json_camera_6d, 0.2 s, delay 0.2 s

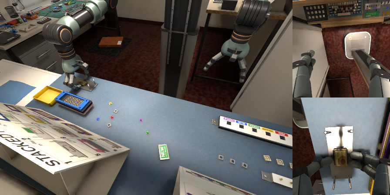R -305 -68 694, 3 67 75, -38 70 -61, 39, tips 0 -28 130, 12 27 131, -12 27 130. L 335 -108 630, 3 66 75, -87 -35 34, 126, tips 0 75 145, 12 -74 147, -12 -74 147. Base. Camera 471, -3 -67 -75
{"right": {"position": [-0.305, -0.068, 0.694], "rotation": [0.924, 0.265, -0.276, -0.381, 0.697, -0.607], "gripper": 0.039, "thumb": [0.000, -0.028, 0.130], "index": [0.012, 0.027, 0.131], "middle": [-0.012, 0.027, 0.130]}, "left": {"position": [0.335, -0.108, 0.630], "rotation": [-0.491, 0.664, -0.564, -0.871, -0.353, 0.343], "gripper": 0.126, "thumb": [0.000, 0.075, 0.145], "index": [0.012, -0.074, 0.147], "middle": [-0.012, -0.074, 0.147]}, "base": [0.000, 0.000, 0.000]}

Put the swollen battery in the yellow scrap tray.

{"right": {"position": [-0.305, -0.068, 0.694], "rotation": [0.923, 0.266, -0.276, -0.382, 0.697, -0.607], "gripper": 0.031, "thumb": [0.000, -0.024, 0.130], "index": [0.012, 0.023, 0.131], "middle": [-0.012, 0.022, 0.130]}, "left": {"position": [0.335, -0.108, 0.631], "rotation": [-0.491, 0.664, -0.564, -0.870, -0.352, 0.344], "gripper": 0.126, "thumb": [0.000, 0.075, 0.145], "index": [0.012, -0.074, 0.147], "middle": [-0.012, -0.074, 0.147]}, "base": [0.000, 0.000, 0.000]}
